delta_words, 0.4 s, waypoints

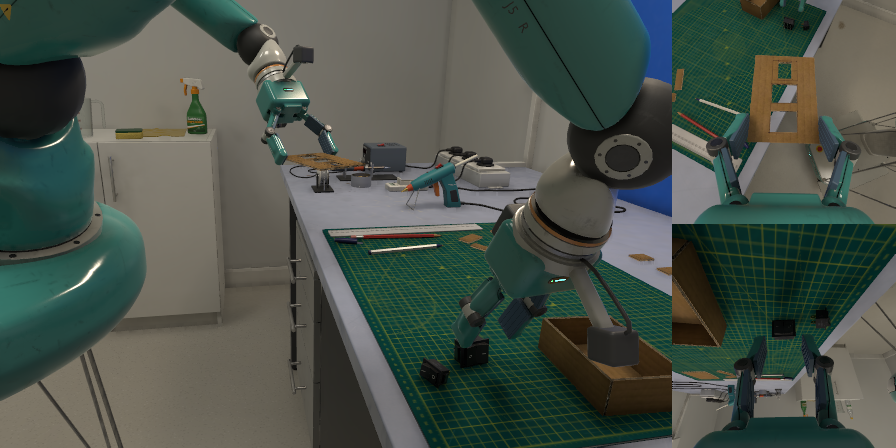R 159 239 421, -15 88 46, -95 0 -31, 43. L -42 124 739, 40 71 -58, -82 -1 -58, 80. Camera 299, 1 30 95, 100 -2 0

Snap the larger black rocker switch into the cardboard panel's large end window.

R left 2 down 37 away 7 tipaway 0 L right 1 near 1 tipaway 0 close 6
